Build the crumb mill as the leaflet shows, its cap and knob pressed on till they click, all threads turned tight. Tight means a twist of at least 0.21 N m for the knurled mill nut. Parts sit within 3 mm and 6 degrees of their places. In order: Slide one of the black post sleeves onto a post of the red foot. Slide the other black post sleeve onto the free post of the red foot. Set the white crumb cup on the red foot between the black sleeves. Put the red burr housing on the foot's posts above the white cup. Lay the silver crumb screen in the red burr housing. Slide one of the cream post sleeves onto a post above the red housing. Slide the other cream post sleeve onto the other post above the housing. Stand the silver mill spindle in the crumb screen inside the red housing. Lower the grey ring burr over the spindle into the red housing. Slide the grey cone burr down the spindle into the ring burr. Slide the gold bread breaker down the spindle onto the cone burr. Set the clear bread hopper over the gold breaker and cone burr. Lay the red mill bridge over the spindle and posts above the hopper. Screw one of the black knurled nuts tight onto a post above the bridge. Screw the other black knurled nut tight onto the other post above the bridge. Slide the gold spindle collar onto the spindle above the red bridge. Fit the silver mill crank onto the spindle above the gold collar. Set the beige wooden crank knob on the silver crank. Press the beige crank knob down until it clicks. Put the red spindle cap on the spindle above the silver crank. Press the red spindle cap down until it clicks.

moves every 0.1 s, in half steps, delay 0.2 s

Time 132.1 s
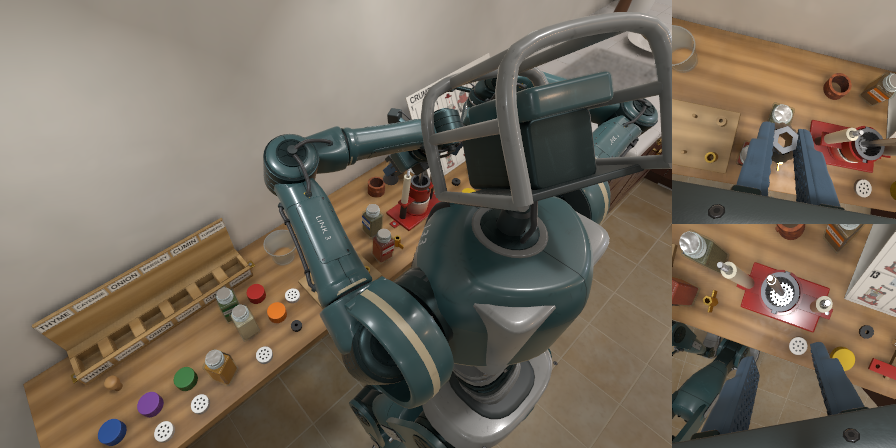C549 R572660452476597508530500595044e655627429 L528652423465582545578500562018e478601369

B500479500
B501474500
B501470500
B501467499
B500465499
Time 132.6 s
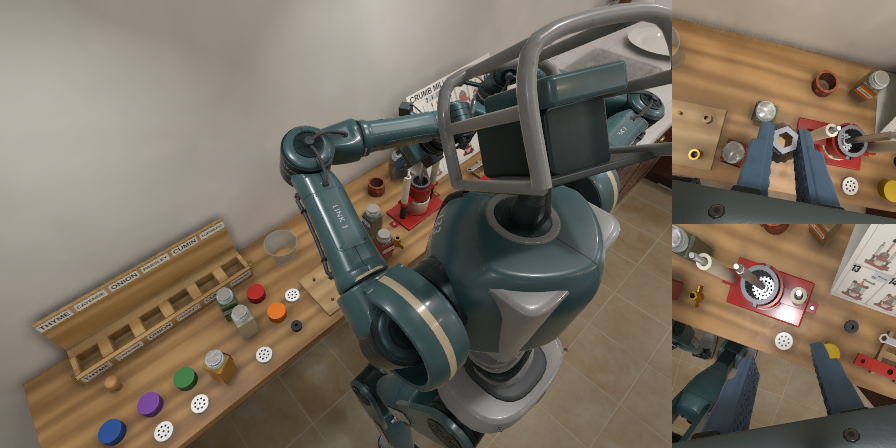C549 R580660459476597508530500595044e664627437 L537652430465582545578500562018e486601377

B500463500
B500463500
B501464500
B501466500
B501469500
